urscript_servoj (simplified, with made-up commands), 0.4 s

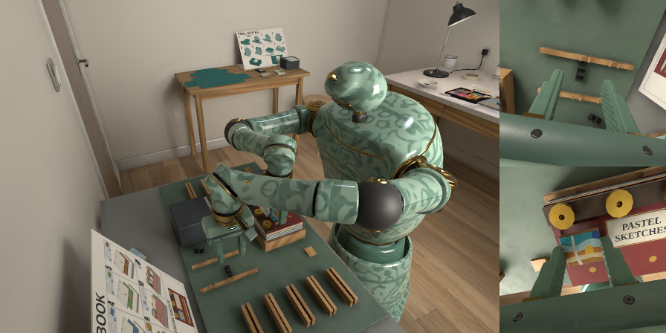R joints 112 4 -76 101 141 -131 -36, 462 43 100, 0 0 -100, 0 -100 0, 41. L joints 136 21 -113 76 146 -100 -12, 640 129 111, 0 0 -100, 100 -3 0, 44. Torso joints 114. Base. Camera 799 627 699, -33 -77 -54, -91 41 -2
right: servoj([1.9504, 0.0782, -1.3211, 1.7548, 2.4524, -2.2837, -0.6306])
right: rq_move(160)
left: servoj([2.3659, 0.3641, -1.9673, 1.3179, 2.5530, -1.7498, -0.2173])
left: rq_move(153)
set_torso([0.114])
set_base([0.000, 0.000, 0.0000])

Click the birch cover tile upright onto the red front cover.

right: servoj([1.9059, 0.0826, -1.3312, 1.7634, 2.4024, -2.2754, -0.6420])
right: rq_move(184)
left: servoj([2.3641, 0.3631, -1.9672, 1.3145, 2.5533, -1.7505, -0.2192])
set_base([0.000, 0.000, 0.0003])
